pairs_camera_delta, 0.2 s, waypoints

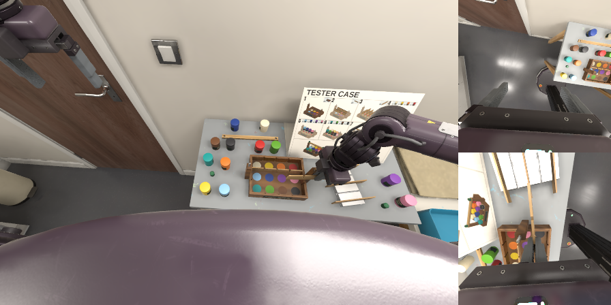R 309 83 627, -5 46 88, 1 89 -46, 3. L -333 -147 368, 0 47 88, 100 0 0, 110. Base. Head 0 62. Camera 729, 0 -47 -88

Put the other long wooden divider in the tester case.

R: position x=-51 y=-10 z=-5 rotation rx=-0.1 ry=+0.0 rz=+2.2 grip=-3 | L: position x=+0 y=+0 z=+0 rotation rx=+0.0 ry=+0.1 rz=+0.0 | base forward=+0 left=+0 turn_left=+0.0 | head pan=+0.1 tilt=-0.1
